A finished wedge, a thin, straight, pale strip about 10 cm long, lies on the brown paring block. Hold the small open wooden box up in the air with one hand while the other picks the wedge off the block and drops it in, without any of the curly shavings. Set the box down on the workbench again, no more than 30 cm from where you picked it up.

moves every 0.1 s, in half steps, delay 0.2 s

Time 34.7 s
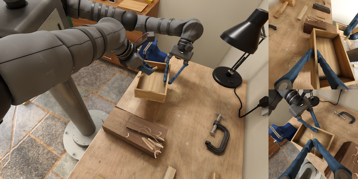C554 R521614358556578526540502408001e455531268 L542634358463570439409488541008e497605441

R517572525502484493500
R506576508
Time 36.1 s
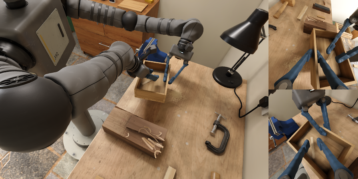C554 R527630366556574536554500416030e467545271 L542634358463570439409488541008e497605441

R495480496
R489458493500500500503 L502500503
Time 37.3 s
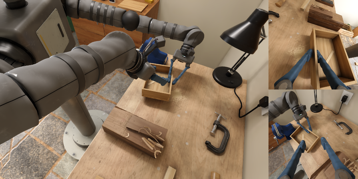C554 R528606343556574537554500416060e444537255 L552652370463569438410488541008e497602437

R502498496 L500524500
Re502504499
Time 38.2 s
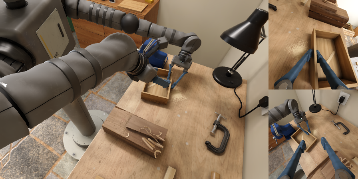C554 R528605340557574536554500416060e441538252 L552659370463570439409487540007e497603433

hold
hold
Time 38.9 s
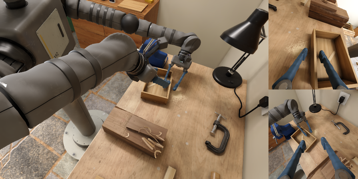C554 R528605340556574536554500416060e441538252 L552659370463569438409488541045e497604434

L508426527
L511406537500500500511
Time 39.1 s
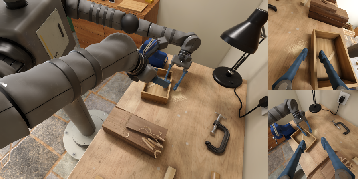C554 R528605340556574536554500416060e441538252 L552658370463570438409488541045e497604435

L513396543
L513398543500500500505
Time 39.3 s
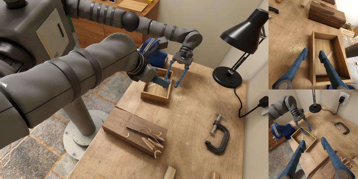C554 R528605340556574536554500416060e441538252 L553652372463570438409488540046e497602438

L511416537
L508438529
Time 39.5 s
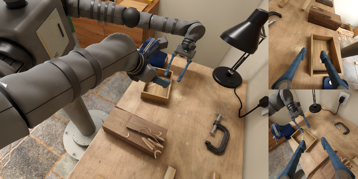C554 R528605340556574536554500416060e441538252 L554643376463570438409488540056e498598441

L505464519
hold
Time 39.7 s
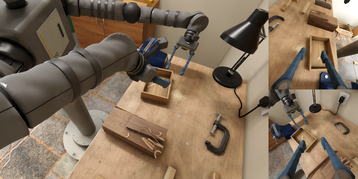C554 R528605340556574536554500416060e441538252 L555635380464570438409488540060e499593444

hold
hold
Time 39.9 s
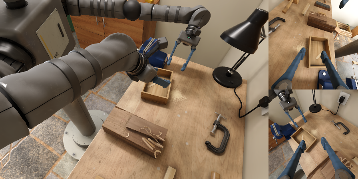C554 R528605340556574536554500416060e441538252 L556631382464570438409488540060e499591444

hold
hold
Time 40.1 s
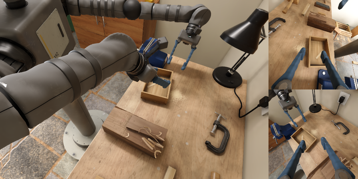C554 R528605340556574536554500416060e441538252 L556630382464570438409488540060e499590444

hold
hold
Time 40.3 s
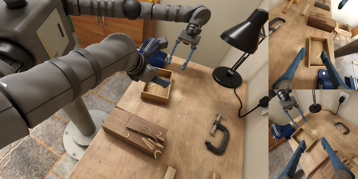C554 R528605340556574536554500416060e441538252 L556630382463570438409488540060e499590444

hold
hold
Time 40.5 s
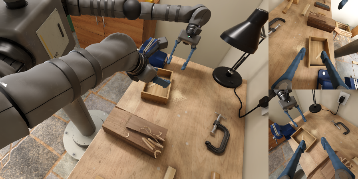C554 R528605340556574536554500416060e441538252 L556630382463570438409488540060e499590444

hold
hold
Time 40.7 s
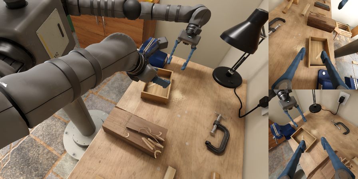C554 R528605340556574536554500416060e441538252 L556630382463570438409488540060e499590444

done
